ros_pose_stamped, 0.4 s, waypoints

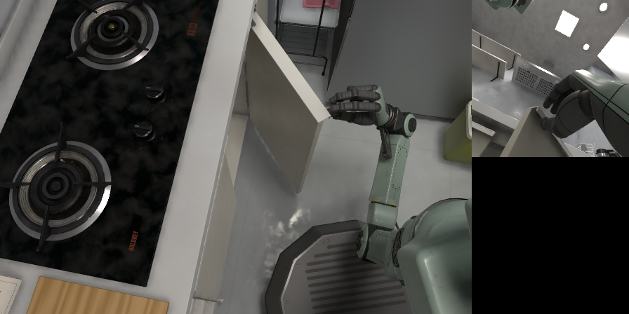R 474 48 717, 13 98 14, -2 -14 99, 19, tips 20 37 148, 31 76 151, 8 74 149, -13 52 67. Base. Camera 38 299 1615, 36 1 -93, -14 -99 -6
pose: {position: {x: 0.4742, y: 0.0477, z: 0.7167}, orientation: {x: 0.041, y: 0.653, z: 0.755, w: 0.049}}
gripper: {position: 0.0186}
thumb: {thumb_x: 0.0203, thumb_y: 0.0371, thumb_z: 0.1484}
index: {index_x: 0.0305, index_y: 0.0759, index_z: 0.1506}
middle: {middle_x: 0.0075, middle_y: 0.0737, middle_z: 0.1489}
ring: {ring_x: -0.0135, ring_y: 0.0518, ring_z: 0.0675}
base: {forward: 0.0000, left: 0.0000, turn_left: 0.000}

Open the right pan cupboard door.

pose: {position: {x: 0.4213, y: 0.0347, z: 0.7271}, orientation: {x: 0.072, y: 0.707, z: 0.688, w: 0.145}}
gripper: {position: 0.0201}
thumb: {thumb_x: 0.0199, thumb_y: 0.0360, thumb_z: 0.1484}
index: {index_x: 0.0305, index_y: 0.0759, index_z: 0.1496}
middle: {middle_x: 0.0086, middle_y: 0.0754, middle_z: 0.1499}
ring: {ring_x: -0.0134, ring_y: 0.0494, ring_z: 0.0777}
